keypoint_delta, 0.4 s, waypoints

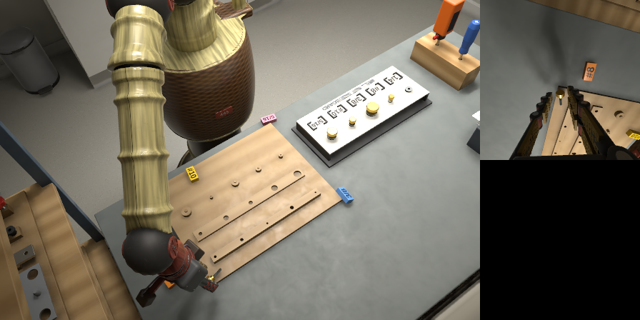R -158 832 277, 13 98 14, -74 0 67, 34. Base. Camera 891, -8 81 58, 100 9 0

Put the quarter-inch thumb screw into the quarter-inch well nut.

R503500501 B500500500
